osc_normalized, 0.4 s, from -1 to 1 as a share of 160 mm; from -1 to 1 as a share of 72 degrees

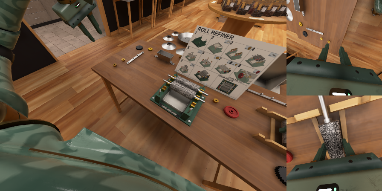R 520 -551 857, 0 0 -100, -27 -96 0, 50. L 464 377 1144, 35 0 -94, -90 26 -34, 34. Base. Camera 152 27 1318, 53 23 -82, 40 -92 0

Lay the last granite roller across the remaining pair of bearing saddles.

[0.001, 0.003, 0.194, 0.000, 0.000, 0.000, 0.29, 0.000, 0.000, 0.000, 0.000, 0.000, 0.000, 0.39, 0.000, 0.000, 0.000]
